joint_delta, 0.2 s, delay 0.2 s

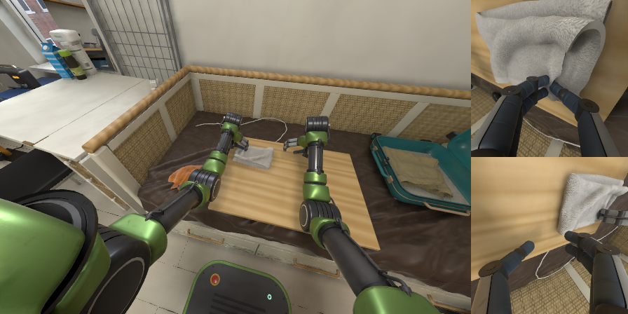R joints -5 43 76 -14 -101 -88, 753 -126 120, 28 47 -84, -14 88 45, 47, tips 0 -33 145, 12 32 147, -12 32 146. L joints -4 46 59 -11 -91 -89, 774 130 54, 19 -50 -84, 15 86 -48, 0, tips 0 9 147, 12 -8 147, -12 -8 148. Torso joints 237. Base. Head 14 48. Camera 111 19 719, 65 16 -74, 24 -97 0

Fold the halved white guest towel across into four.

R500500500500500500501t500500500i500500500m500500500 L516502514504487482500t500483492i500513494m500514493 B500500500 E499500
